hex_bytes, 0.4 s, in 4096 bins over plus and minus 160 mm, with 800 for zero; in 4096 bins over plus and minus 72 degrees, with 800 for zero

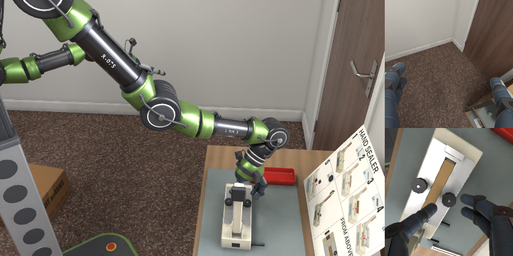R 142 904 845, 0 100 0, 90 0 43, 36, tips 0 -27 145, 12 26 147, -12 26 147. L -198 709 1350, 52 57 63, 77 0 -63, 126, tips 0 75 145, 12 -74 147, -12 -74 147. Base. Camera 1010, -2 60 80, 100 3 0

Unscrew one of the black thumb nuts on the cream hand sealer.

7FC80680A8038047FFB5E800800800800800800800800800800800800800800800000800800800800800800800800800800800800
